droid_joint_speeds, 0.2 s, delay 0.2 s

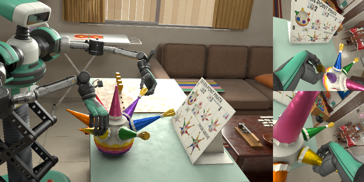R joints 76 53 -64 105 44 -93 57, 561 -269 160, -9 -16 -98, 95 -30 -4, 32, tips 15 22 124, 22 70 126, 4 67 125, -12 62 122, -27 64 109. L joints 89 43 -80 65 123 -53 56, 662 124 215, -14 -94 -32, -82 -7 57, 21, tips 15 -28 124, 22 -65 126, 4 -63 125, -13 -57 121, -28 -60 109. Torso joints 239. Base. Camera 977 -1318 801, -22 90 -37, 96 27 7

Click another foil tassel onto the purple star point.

[0.00, 0.00, 0.00, 0.00, 0.00, 0.00, 0.00, 0.83, 0.000, 0.000, 0.000, 0.000, 0.000, 0.000, 0.000, 0.000, 0.000, 0.000, 0.000, 0.000, 0.000, 0.000, 0.000, 0.00, -0.01, 0.00, 0.01, -0.01, 0.02, 0.01, 0.94, 0.000, 0.000, 0.000, 0.000, 0.000, 0.000, 0.000, 0.000, 0.000, 0.000, 0.000, 0.000, 0.000, 0.000, 0.000, 0.000, 0.000, 0.000, 0.00]
